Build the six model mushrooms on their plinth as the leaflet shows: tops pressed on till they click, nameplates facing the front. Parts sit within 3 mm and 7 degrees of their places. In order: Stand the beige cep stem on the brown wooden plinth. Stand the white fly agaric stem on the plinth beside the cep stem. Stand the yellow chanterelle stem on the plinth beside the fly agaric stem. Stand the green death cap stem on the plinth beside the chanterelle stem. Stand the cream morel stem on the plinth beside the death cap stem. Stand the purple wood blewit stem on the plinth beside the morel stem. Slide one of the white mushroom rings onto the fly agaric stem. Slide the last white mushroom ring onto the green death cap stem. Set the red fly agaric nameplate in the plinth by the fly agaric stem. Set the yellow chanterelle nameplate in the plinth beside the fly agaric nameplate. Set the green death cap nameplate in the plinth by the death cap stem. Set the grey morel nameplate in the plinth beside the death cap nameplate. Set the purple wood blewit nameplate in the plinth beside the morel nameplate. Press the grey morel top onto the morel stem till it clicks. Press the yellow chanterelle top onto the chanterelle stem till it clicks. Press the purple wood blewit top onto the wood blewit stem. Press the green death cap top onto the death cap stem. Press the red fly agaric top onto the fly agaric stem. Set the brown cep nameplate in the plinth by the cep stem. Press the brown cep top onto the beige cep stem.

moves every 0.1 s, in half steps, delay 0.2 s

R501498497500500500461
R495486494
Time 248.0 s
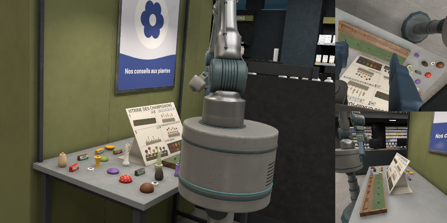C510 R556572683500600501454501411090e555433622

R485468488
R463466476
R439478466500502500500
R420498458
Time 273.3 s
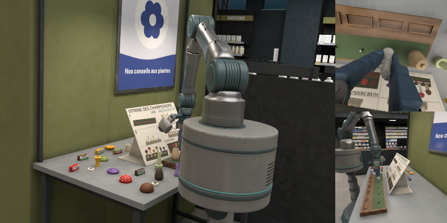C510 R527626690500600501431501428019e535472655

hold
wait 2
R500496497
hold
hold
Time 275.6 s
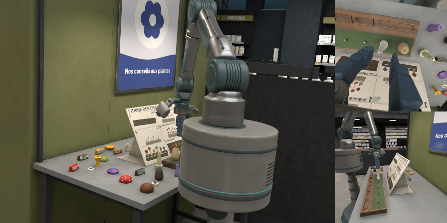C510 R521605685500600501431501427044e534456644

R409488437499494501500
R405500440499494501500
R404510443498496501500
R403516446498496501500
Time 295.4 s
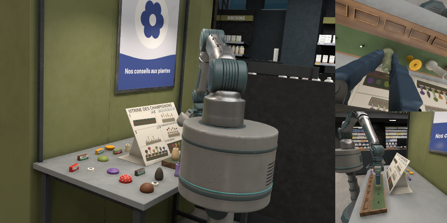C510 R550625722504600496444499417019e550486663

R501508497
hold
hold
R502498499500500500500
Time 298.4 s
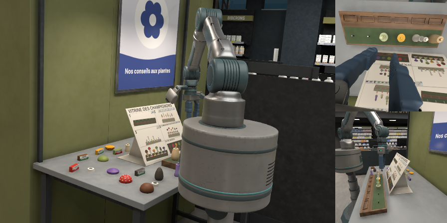C510 R534591723505600500422504437035e543464652

R405452503507554500500
R404458502509556500500
R402462504511556500500
R401464503510556501500
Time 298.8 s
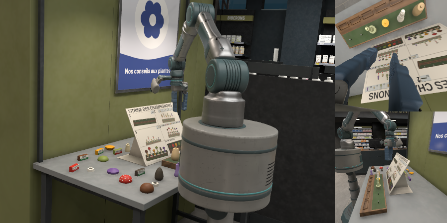C510 R514581724507600503404507472035e533460647

R400464502510556502500
R400466502510558503500
R400468503510558504500
R399474502511558505500
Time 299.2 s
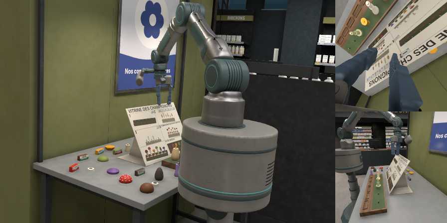C510 R493573725508599507401507514035e522461644

R397482502512558505500
R397500502513556506500
R402516503512554505500
R416542503511548505500
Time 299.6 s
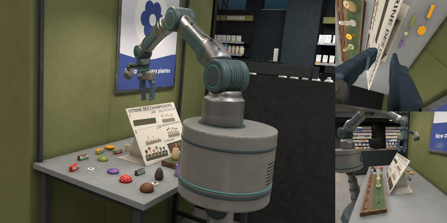C510 R471569726509599511416502555035e511466643

R435566502508538503500
R459586500506524503500
R478596498505512504500
R492602497
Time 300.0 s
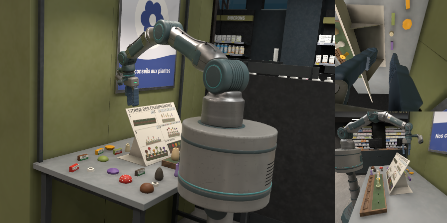C510 R454580727511598513438496578035e500481644

R501604496
R502606497
R502604497
R501596498
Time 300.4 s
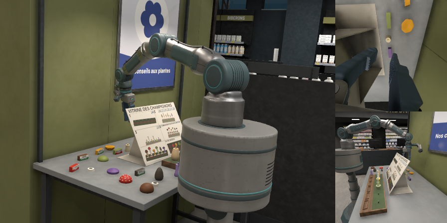C510 R452603727510598514441495580035e496495647

R502584497
R502566497
R502546497
R502522497
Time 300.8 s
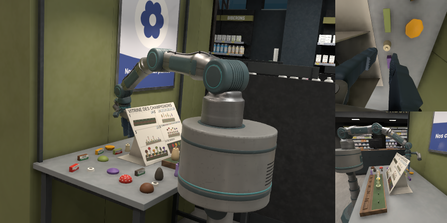C510 R452623727510598514440495580035e495511649

hold
hold
hold
hold
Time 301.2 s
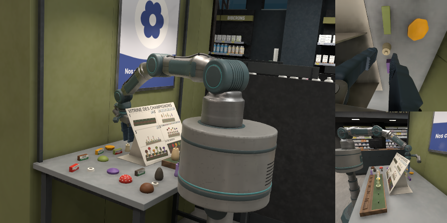C510 R452628727510598514440494580035e495517650

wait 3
R503512495499502502500
R503528495
R503536495
R501532496
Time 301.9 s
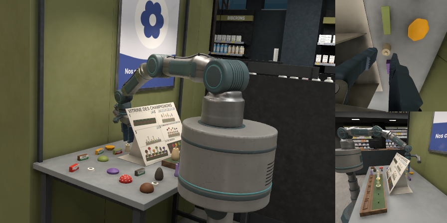C510 R452630727509599514441494581035e495518650

R501524496
R502516497
R502506497
R503500495
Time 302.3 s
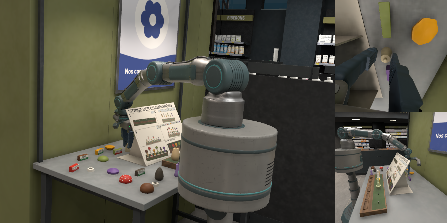C510 R452637727509599514441495581035e495526650

hold
hold
R502496497500500500477
hold
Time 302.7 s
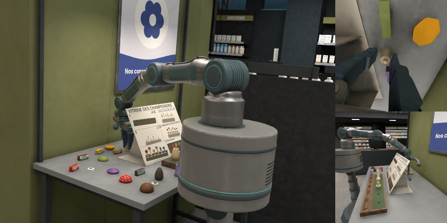C510 R452638727509599514441494581035e495527650

hold
hold
hold
hold
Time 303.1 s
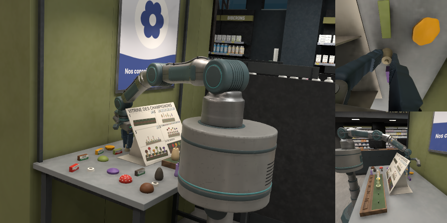C510 R452638727509599514441494581021e495527650

R502472494
R502444494
R501414496
R503400495
R502390497
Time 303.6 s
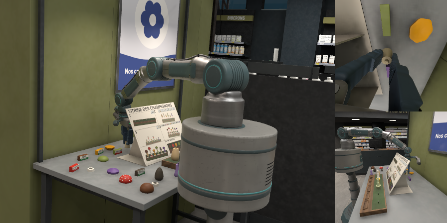C510 R452631727509599514441494581021e495521650

R502388497
R502388497
R502388497
R503388495
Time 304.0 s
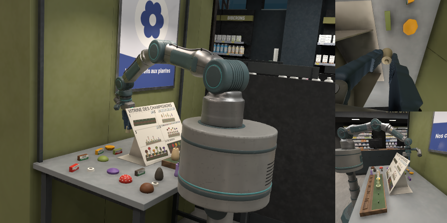C510 R452608727509599514441494581021e496502649

R503390495
R506390494498498499500
R514392493498496499500
R534400489499488502500
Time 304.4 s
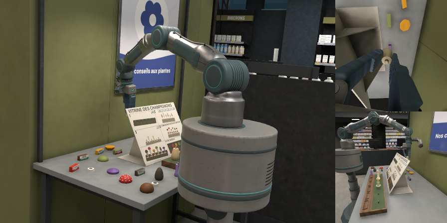C510 R452588727509599514441494581021e498487646

R554416486499482502500
R577442482497474500500
R592468481496468499500
R600492482497464500500
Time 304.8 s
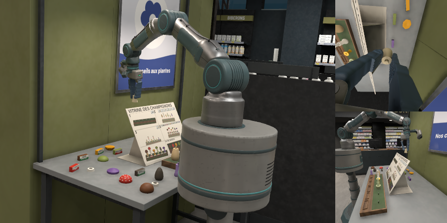C510 R461566725507599514433494574021e505470641

R602510484497464500500
R603522489497464500500
R600530494497464500500
R599534496498462501500
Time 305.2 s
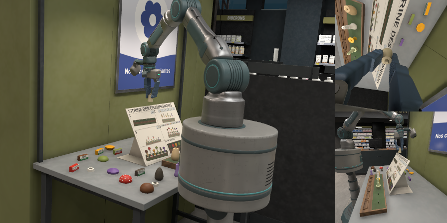C510 R479566722504599514418495556021e517457638

R599536499498462501500
R600538503498464501500
R598538506500464500500
R597538511500464500500
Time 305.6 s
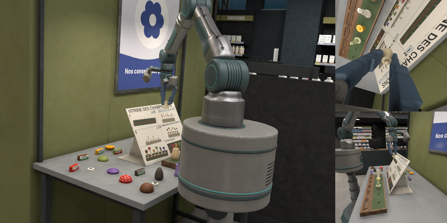C510 R500573722499599513405495531021e528453640

R598536515502464500500
R598538517502464502500
R596542519502464502500
R591548523502464500500
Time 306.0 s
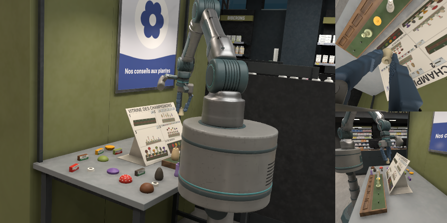C510 R523583726495599513400495502021e539456645

R587552527504466500500
R582558526504468500500
R577564527504472501500
R568574526504474501500
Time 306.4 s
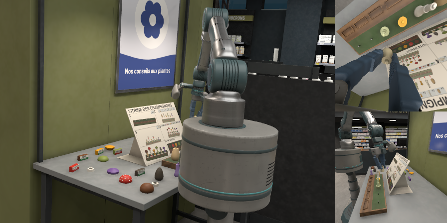C510 R540593731491599512402494479021e550464652

R558580522504478501500
R543584516503484499500
R528580510503490499500
R514564503503494499500
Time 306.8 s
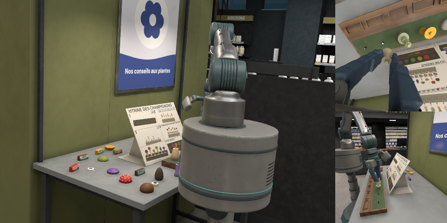C510 R556611737488599511409493459021e560478660

R506544500
R503522499
hold
hold
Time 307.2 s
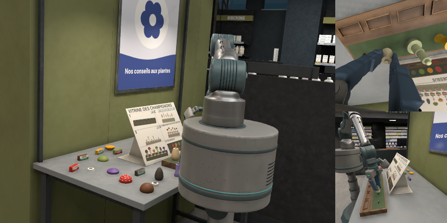C510 R559624739488599511411494455021e562490664

hold
R499498497499500502500
R498500499500500504500
R500504500500500504500
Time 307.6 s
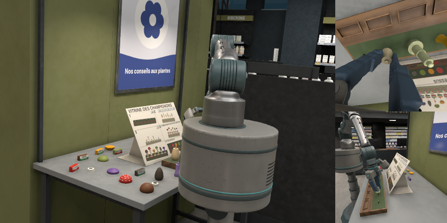C510 R559624739488599512411494455021e562491665

R501506498
R501508498
R501508498
R502508496
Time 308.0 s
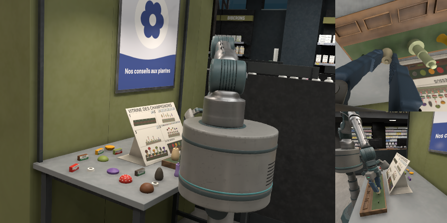C510 R559626739486598511411492455021e563493665

R500510496
R500510496
R500508496
R500508496
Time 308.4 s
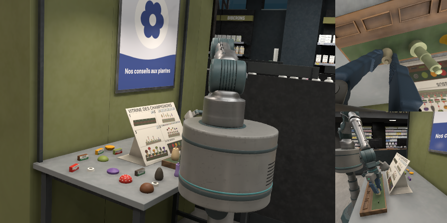C510 R559629739486598512411493455021e563495666

R500506496
hold
hold
R501496498
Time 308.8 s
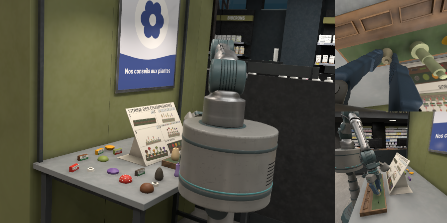C510 R559630739486598512411493455021e563496666

hold
hold
hold
R502496496500500500513
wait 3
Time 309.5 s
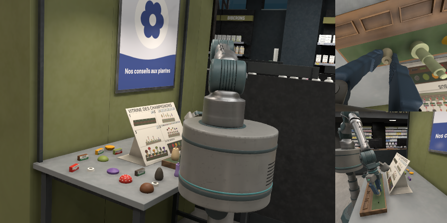C510 R559630739486598511411492455021e563496666

hold
hold
R498486495
R496474494
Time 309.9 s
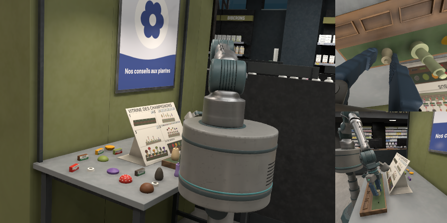C510 R559630739486598511411492455034e563496666

R498466495
R499462493
R496440483498498499500
R489416469497496497500
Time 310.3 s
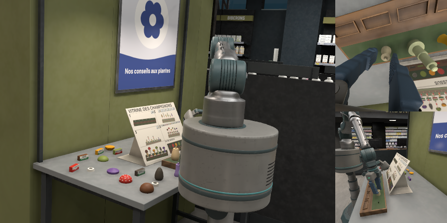C510 R559626739486598511411492455034e563493665

R481408448498492495500
R474418430494490493500
R469438415494488490500
R467456405492486489500
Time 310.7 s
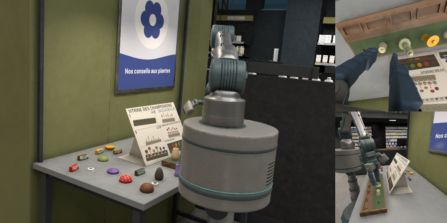C510 R556611733488599510412494453034e560478660

R463472396491486491500
R463482394490486489500
R463492394490484489500
R461498394490484490500
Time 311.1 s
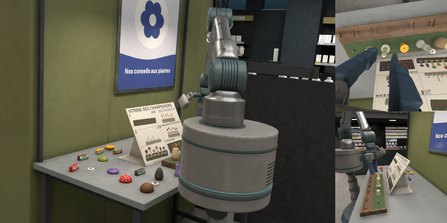C510 R549601714494600505416498445034e554462651

R461502394489486492500
R461502394489486491500
R463502394489484491500
R463502393489484491500
